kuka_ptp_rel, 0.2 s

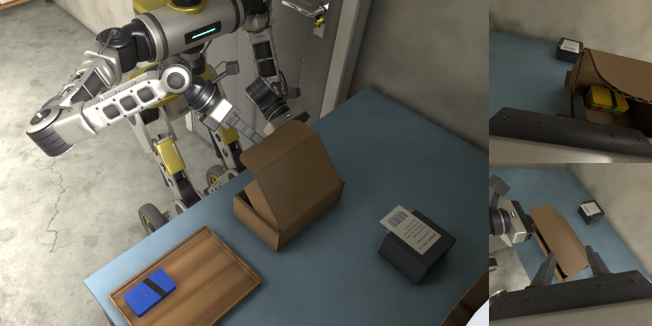R joints 83 57 -59 121 -98 68 -16, 471 -129 238, 56 50 -66, 83 -30 47, 56. L joints 24 1 -43 118 -30 -84 39, 507 41 106, 93 5 -37, 5 -100 -2, 2. Torso joints 296. Base. Camera 979 -585 889, -51 44 -74, 63 77 2

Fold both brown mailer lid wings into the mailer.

R: PTP_REL {A1 1.52, A2 -10.15, A3 -2.17, A4 -5.09, A5 -2.75, A6 -0.72, A7 -12.51}
R: GRIP(71.8)
L: PTP_REL {A1 0.01, A2 -0.02, A3 -0.05, A4 0.02, A5 -0.05, A6 -0.04, A7 0.00}
L: GRIP(0.4)
